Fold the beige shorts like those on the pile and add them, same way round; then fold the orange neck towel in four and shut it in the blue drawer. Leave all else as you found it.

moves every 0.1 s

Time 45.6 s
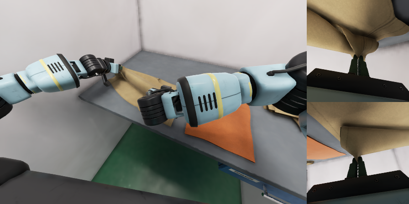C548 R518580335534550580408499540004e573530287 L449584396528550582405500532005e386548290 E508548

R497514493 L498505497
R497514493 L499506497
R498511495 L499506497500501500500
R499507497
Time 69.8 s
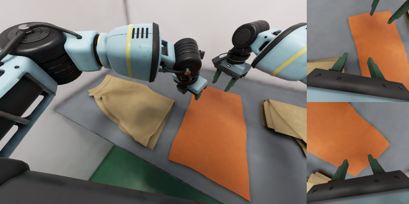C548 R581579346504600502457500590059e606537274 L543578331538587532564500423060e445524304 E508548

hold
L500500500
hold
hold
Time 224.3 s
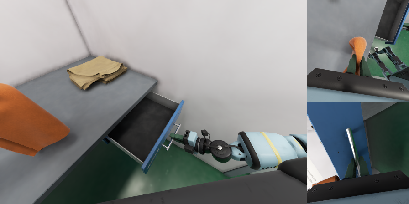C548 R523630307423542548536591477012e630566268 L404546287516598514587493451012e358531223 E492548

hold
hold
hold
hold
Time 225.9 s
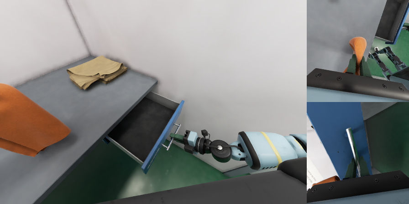C548 R523630307423543548536591477012e630566268 L404546287516598514587493451012e358531223 E492548

hold
hold
hold
hold
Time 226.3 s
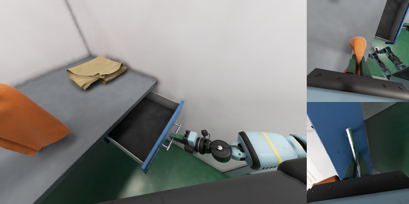C548 R523630307423543548536591477012e630566268 L404546287516598514587493451012e358531223 E492548

hold
hold
hold
hold
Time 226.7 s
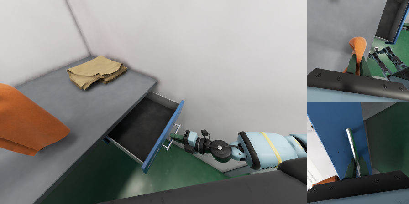C548 R523630307423543548536591477012e630566268 L404546287516598514587493451012e358531223 E492548

hold
hold
hold
hold
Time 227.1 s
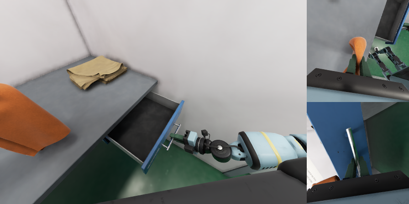C548 R523630307423543548536591477012e630566268 L404546287516598514587493451012e358531223 E492548

Le500504503
hold
L508498502500497501500e501504509
L518495504501493501500e504498515
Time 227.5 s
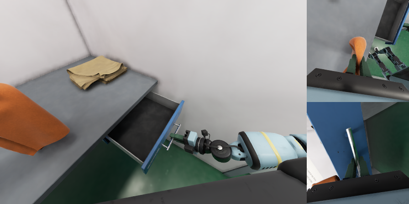C548 R523630307423543548536591477012e630566268 L405545287516598515588493453012e359532225 E492548

L526494506501491501500
L528493507501489500500
L529493508500488499500
L530494508500488499500
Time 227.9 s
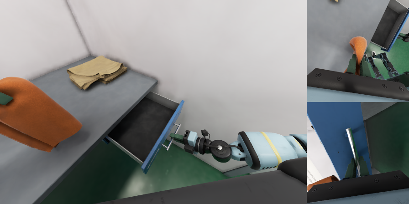C548 R523630307423543548536590477012e630566268 L417543290513598517594493466012e362529234 E492548

L530495508500488500500
L530495508501488500500
L531496509501487499500
L532496510500487499500e517486524
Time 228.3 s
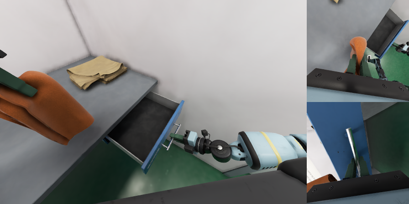C548 R523630307423543548536590477012e630566268 L430541293511597520598493483012e368525245 E492548

L532497511500487499500e519485524
L533498511500486500500e521484524
L532499512501486500500e522487524
L532499512501486499500
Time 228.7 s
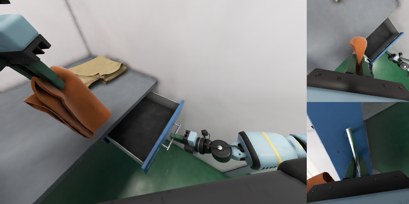C548 R523630307423543548536590477012e630566268 L444540298507597521600493502012e377518255 E492548

L532500513501486499500
L532502513500485499500
L532504514500485499500
L530505514501486500500
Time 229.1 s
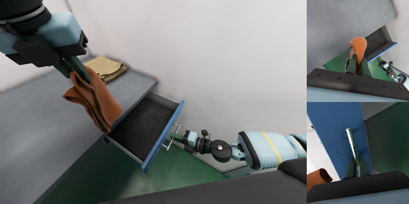C548 R523630307423543548536590477012e630566268 L457541304503597522597492523012e388514265 E492548

L530505514501486500500
L529506515501485499500
L529508516500485499500
L528509516500486499500e529495514
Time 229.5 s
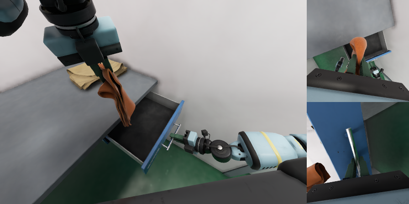C548 R523630307423543548536590477012e630566268 L470544310499597523590491542012e401512273 E492548

L527510516501486500500e528495512
L525511516501487500500
L525513517501487499500
L524514517500487499500
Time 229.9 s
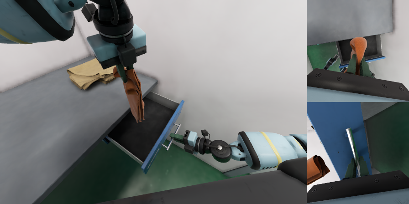C548 R523630307423543548536590477012e630566268 L481549317495597523580491559012e413511279 E492548

L522514517500487500500
L521515517501487500500
L520516517501488499500
L519516517501488499500
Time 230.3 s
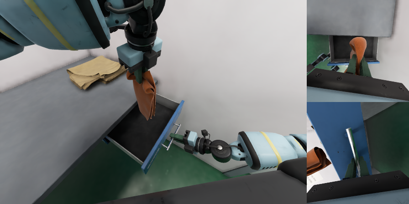C548 R523630307423543548536590477012e629566268 L491555324491597522568490572012e425513283 E492548

L518517517500489499500
L516517517501489500500
L515518516501490500500
L515518516501492500500
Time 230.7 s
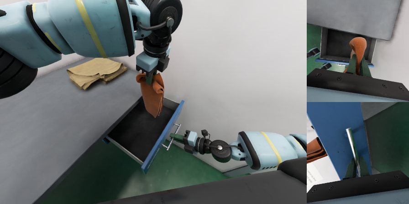C548 R523630307423543548536590477012e630566268 L498563332488597520556490582012e436517285 E492548

L513518516500495499500
L513518516
L512518515
L511517515
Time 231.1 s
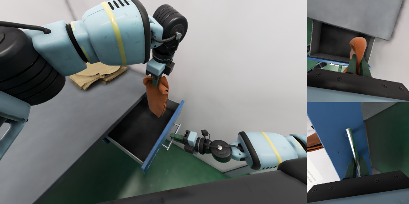C548 R523630307423543548536590477012e630566268 L503571338488597519553490584012e445523286 E492548

L509517514
L509517513
L506511509
L502505504
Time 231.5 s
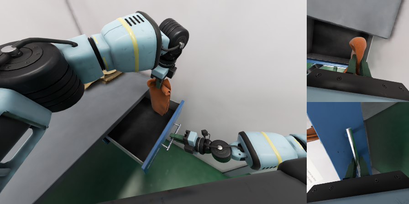C548 R523630307423543548536590477012e630566268 L507577344488597520553490584012e451527287 E492548

L500500501
hold
hold
hold
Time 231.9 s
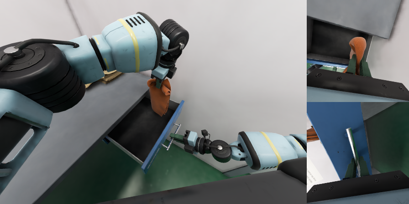C548 R523630307423543548536590477012e630566268 L507578344488597520553489584012e452527287 E492548

hold
hold
hold
hold
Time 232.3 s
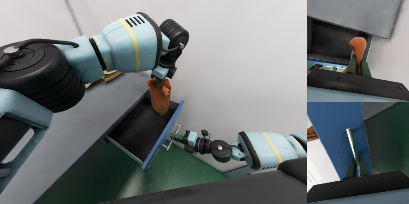C548 R523630307423543548536590477012e630566268 L507578344488597520553489584012e452527287 E492548

hold
hold
hold
hold
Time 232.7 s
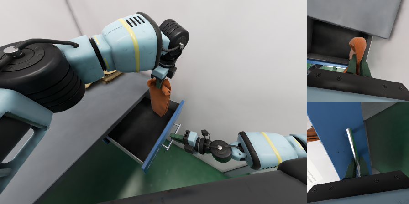C548 R523630307423543548536590477012e630566268 L507577344488597520553489584012e452527287 E492548

hold
L501500500
Le501508502
Le501513501
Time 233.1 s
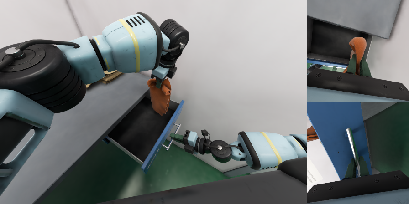C548 R523630307423543548536590477012e630566268 L507577344488597520553489584012e452528287 E492548

Re500497502 L501505503
L502512507501499500500
L504517508502499500500
L504518506
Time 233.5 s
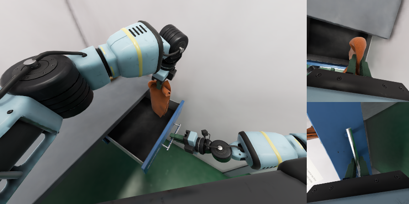C548 R523630307423542548536591477012e629566269 L508582346488597521553489584012e454533287 E492548

L501517502502500499500
L498516498
L494514492501499499500
L492513486501499499500
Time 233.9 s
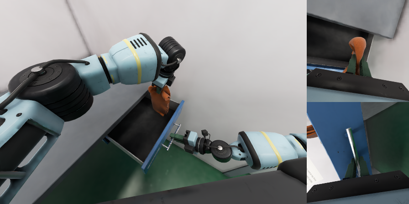C548 R523630307423542548536591477012e629566269 L507589345489597523553486584012e450536288 E492548

L489514482502499499500
L487517480
L487520479501499499500e470516500
L487522478501500498500e472519500
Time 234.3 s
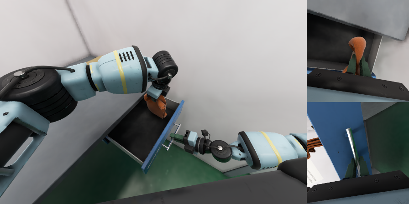C548 R523630307423542548536591477012e629566269 L502596337490596525552484584012e438540289 E492548

L488521480502500499500e477515499
L489519483
L492516486501499499500
L494511490
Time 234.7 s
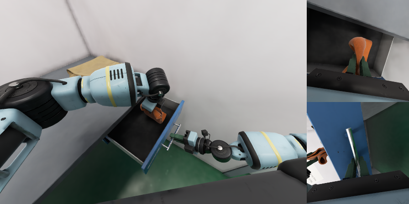C548 R523630307423542548536591477012e629566269 L497604329491596527552482583012e430546288 E492548

L496507494
hold
hold
L500499500501500499500
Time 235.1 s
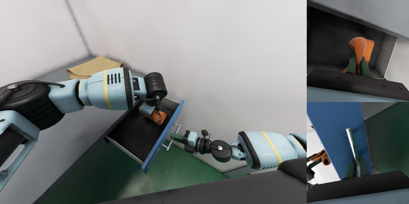C548 R523630307423542548536591477012e629566269 L496606328492596527552481583012e428547288 E492548

hold
hold
L501500501
hold
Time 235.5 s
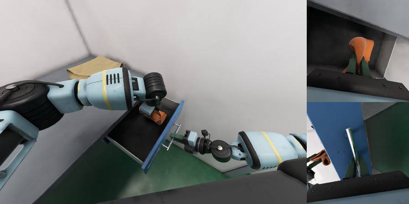C548 R523630307423542548536591477012e629566269 L496606328492596527552481583012e428547288 E492548

hold
L499501499
L497506496
L495511493501500499500
